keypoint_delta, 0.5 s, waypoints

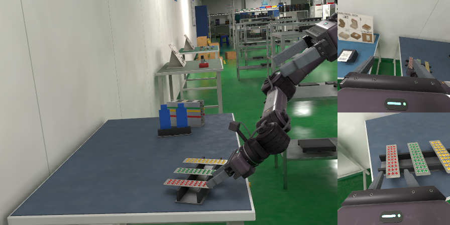R 92 443 1023, -75 60 28, 36 0 93, 58. L 225 102 788, -86 49 17, 15 -6 99, 110. Base. Camera 502, -2 23 97, 100 8 0

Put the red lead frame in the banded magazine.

R486516503507501519490501478 L500500500 B500500500
